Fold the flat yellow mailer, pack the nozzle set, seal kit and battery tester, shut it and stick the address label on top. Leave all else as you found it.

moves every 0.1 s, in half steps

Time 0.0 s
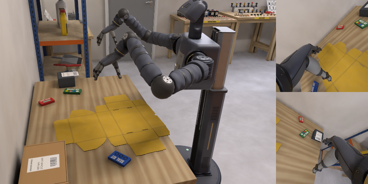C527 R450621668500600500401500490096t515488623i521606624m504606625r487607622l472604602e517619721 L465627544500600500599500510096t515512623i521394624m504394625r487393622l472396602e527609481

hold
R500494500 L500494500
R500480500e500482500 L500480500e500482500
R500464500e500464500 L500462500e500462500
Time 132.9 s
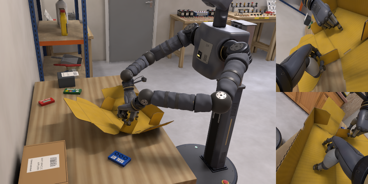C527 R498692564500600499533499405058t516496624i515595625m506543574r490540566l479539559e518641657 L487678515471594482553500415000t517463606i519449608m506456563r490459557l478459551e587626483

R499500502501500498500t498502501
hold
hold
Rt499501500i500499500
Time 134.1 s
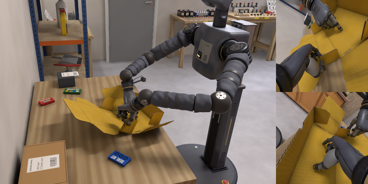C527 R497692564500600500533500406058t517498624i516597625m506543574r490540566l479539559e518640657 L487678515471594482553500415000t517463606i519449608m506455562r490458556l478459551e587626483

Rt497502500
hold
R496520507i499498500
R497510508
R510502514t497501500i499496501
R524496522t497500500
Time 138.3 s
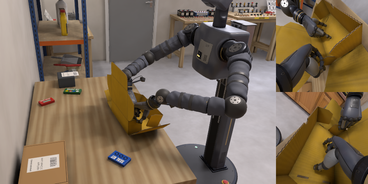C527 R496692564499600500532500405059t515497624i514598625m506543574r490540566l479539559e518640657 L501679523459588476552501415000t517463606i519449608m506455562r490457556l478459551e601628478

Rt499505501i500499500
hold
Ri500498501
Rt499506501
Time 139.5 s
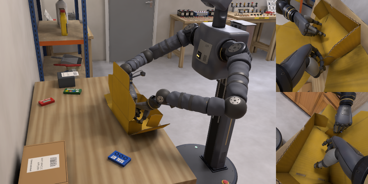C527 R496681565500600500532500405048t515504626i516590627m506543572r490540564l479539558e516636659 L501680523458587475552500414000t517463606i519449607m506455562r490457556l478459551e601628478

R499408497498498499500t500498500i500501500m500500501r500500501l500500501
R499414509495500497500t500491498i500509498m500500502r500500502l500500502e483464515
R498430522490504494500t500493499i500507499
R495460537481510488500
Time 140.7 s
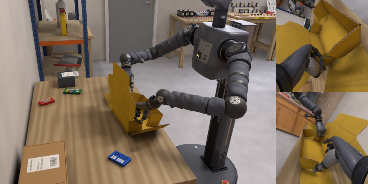C527 R494665589517588456501455411070t515489623i515605624m506543574r490540566l479539559e531643694 L501680524458587475552500414000t517463606i519449607m506455562r490457556l478459551e601628478

Ri500501500
hold
hold
R500502500
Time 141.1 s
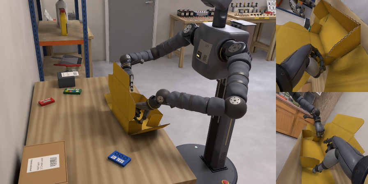C527 R494666590517587454500453412072t515488623i515606624m506543574r490540566l479539559e532643694 L501680523458587475552500414000t517463606i519449607m506455562r490457556l478459551e601628478

hold
hold
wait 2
Rt502501501i500501500m500500501
Rt526517503i502510496m500500512r500499503l500500501
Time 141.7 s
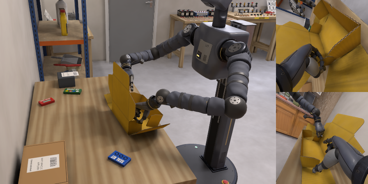C527 R494666591517587454500453412071t517488623i515606624m506543575r490540566l479539559e532643695 L501680523458587475552500414000t517463606i519449607m506455562r490457556l478459551e601628478

Rt553547493i505520490m498520540r499504527l500499512
Rt558576474i509533478m497570549r495540553l494515536
Rt528590455i510529477m498603520r490593537l484556541
Rt490577456i507520481m500587493r490599506l479577518
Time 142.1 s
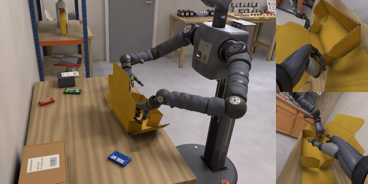C527 R494666590518587454500453412044t578572594i525638603m503624623r483599621l469568604e532643695 L501680523458587475552500414000t517463606i519449607m506455562r490457556l478459551e601628478

Ri503508491r498569480l485566494
Rt483518490m501511491l494533485
Rt491505499i500500499m501508492r502507493l501511491
R502510501i500500499l501506494
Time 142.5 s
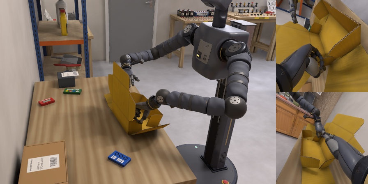C527 R494666590517587454500453412027t558603575i526640601m504649607r483643599l459618590e532643695 L501680523458587475552500414000t517463606i519449607m506455562r490457556l478459551e601628478

R509532508i500500499
R516554515t499501499i501504495r500501499e523512517
R523572519
R520576517t501500500
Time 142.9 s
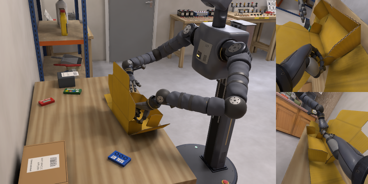C527 R498678594518587454500453412028t556604574i526640601m505654602r482645597l460623585e536646697 L501680523458587475552500414000t517463606i519449607m506455562r490457556l478459551e601628478

R508568510
R494552498t499500500
R481538488t497501500
R474526481 Lt503485492i503514490
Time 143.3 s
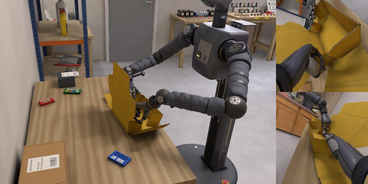C527 R496688593518587454500453412028t555604574i526640601m505654602r482645597l460623585e539651694 L501680523458587475552500414000t518463606i519449607m506455562r490457556l478459551e601628478

R471516479t496501500
R472514477t501500500
R470516476t502499500
R476518475
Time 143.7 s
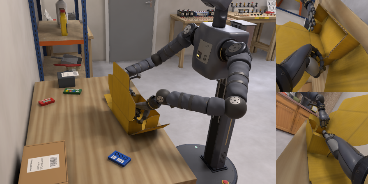C527 R490690588518587453500453412027t555605573i526640601m505654602r482645597l461623585e535652686 L501680523458587475552500414000t518463606i520449607m506455562r490457556l478459551e601628478

R480518475t502499501
R487518480
R492518486
R497518493t500499501l498498502
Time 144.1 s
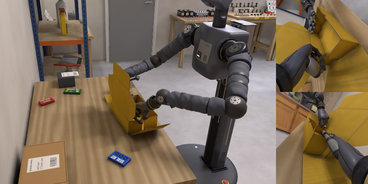C527 R488691585517587453501452412028t557604574i526640601m505654602r482645597l462625583e533653681 L501680523458587475552500414000t518463606i520449607m506455562r490457556l478459551e601628478

Rt501499501l497497503
R500516500t500499502
hold
Rl497497503
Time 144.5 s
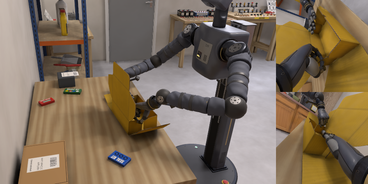C527 R488692584516586452501452412028t556604575i526640601m505654602r482645597l461624584e534653681 L501680523458587475552500414000t518463606i520449607m506455562r490457556l478459551e601628478

Rt501499501l497497503
Rt502499501
Rl497497504 L499508497t502491495i502509494
Rt500499500 L499506497t500498499i500502499
Rt499500500 L499502497t500501500i500499500
L499500497t500503500i500498500
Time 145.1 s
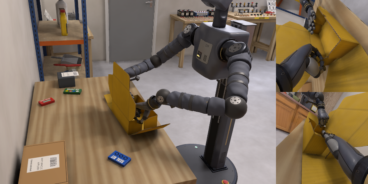C527 R488691584515586452501451413028t555604574i526640601m505654602r482645597l460624584e534653681 L501680523459588475552500414000t517464606i519449608m506455562r490457556l478459551e601628478

Rt502499500 L497498498t500501500i500499500
Rl498496505 L496496500t500502500i500498500
L501486503t500506502i499490500m500501502r500501502l500501502
Rt503499501 L514468509t499511501i498485500m500501507r500502504l500501503e509480489
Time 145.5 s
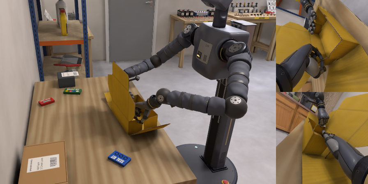C527 R488691584515586452501451413029t556603574i526640601m505654602r482645597l459625583e534653681 L502679523459588475552500415000t517466606i519447608m506455562r490457556l478459551e602627477

Rt503499501l499494506 L527450506503500499500t500505500i499492500m500502507r500501503
Rl499494507 L539440491512502496500t499509500i498490500m500501507r500501506l501501505
Rt497501500 L548440466523506491500i499494500m500500505r500501505
Rt496502500l499496504 L549452438532508487500t500507500i499492500m500500504l500500503
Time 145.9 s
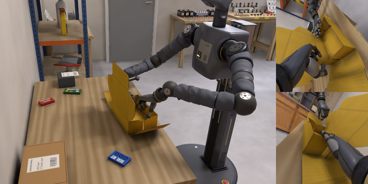C527 R488691584515586452502451413029t559603575i526641601m505654602r482645597l459624584e534653681 L510667522461591483550505414018t516477607i517431608m506457571r490459562l479461556e609620473

Rl499494506 L544462419539508487500t500503499r500501503l500500502
Rt497501500l499493507 L541468413543510485500t500503499i500494500r500500502l500500502
Rl499493507 L541470413543510485500t499504500i499494500m500500501r500500502
Rl499497502 L541470413540510485500t499504501i499495500
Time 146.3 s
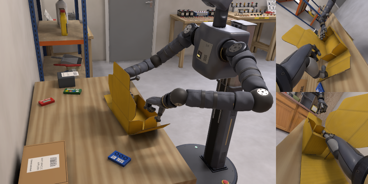C527 R488690584514586452502451413028t555604574i526641601m505654602r482645597l460621588e534653681 L521659506470595512546525415026t516482606i517424608m506457574r490460565l479461559e621615470

Rl499498500 L542476411536508488500t499505504i499495504
Rl498498500 L544486409531508489500t499504504i499496505
Rt499500501l498498500 L543500406523506491500t499505505i499495507
Rl498498500 L541514405513504494500t500504505
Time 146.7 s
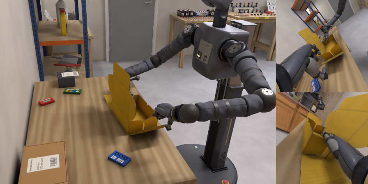C527 R488691584514586452502451413028t554604574i527641601m505654602r482645597l460622587e534653681 L531655487478591535544541420035t515487611i515418613m506457574r490460566l479461559e624615470

R502524504t500500501l498499499 L537524412t500504506i500496505e496500500
Ri500503496l498499498 L530524427e496498500
Rt501500500l498500498 L521518449499500497500
Rt499500500l498498500 L508512477t500501501i500500501
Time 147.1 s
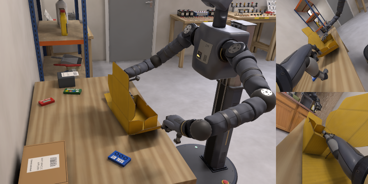C527 R488692584515587452501452412027t554605574i526641601m505654602r482645597l459623584e534653681 L539659472479590537544543421041t515491617i515414618m506457574r490460566l479461559e623615470

Rt501499500l499499498
Rl499499500
Rt500500501
Rt501499501l500499502
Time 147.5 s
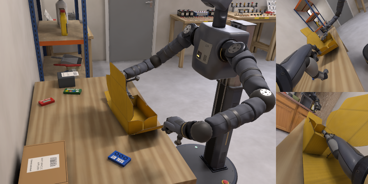C527 R488692584517587453500452412028t555604574i526641600m505654602r482645597l458624581e533653681 L539659471479591537544542421041t515492617i515414618m506457574r490460566l479461559e623615470

Rt500500501 L498500499
Rt502499501l501498503 L500500500
Rl501498504 L502500501
L502500501
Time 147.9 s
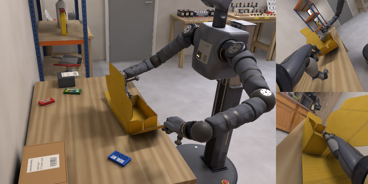C527 R487692584517587453500452412028t555604574i526641600m505654602r482645597l459624581e533653681 L539659471480591537544542421041t515492617i515414618m506457574r490460566l479461559e623615470

Rt502498501l501498505
hold
hold
Rt501499501l499496505
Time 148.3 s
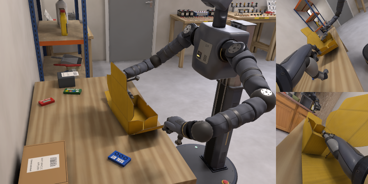C527 R487691584516587452501452412028t555604574i526641600m505654602r482645597l461625582e533653681 L539659472480591537544542421041t515492617i515414618m506457574r490460566l479461559e623615470

Rt501499500l499495506
Rt502499500l499494506
Rl499494506 Lt500501501i500498501m500500502
Rl499495506 Lt501505504i502492505m499497517r500502507l500500502
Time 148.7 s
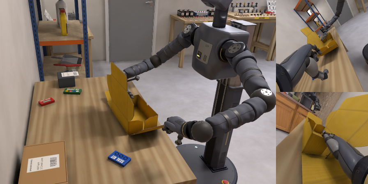C527 R487691584516587452501452412028t555604574i526641600m505654602r482645597l461622586e533653681 L539659471480591537544542421042t515493618i515413619m506457575r490460566l479461559e623615470

Rl499495505 Lt500513507i504488507m498478541r499495533l502504519
Lt495517505i505486505m498456546r497461554l498484544
Rt501500501l499496504 Lt500513502i505488501m499446534r499441548l493449545
Rl499498502 Lm500458513r501438523l490437526
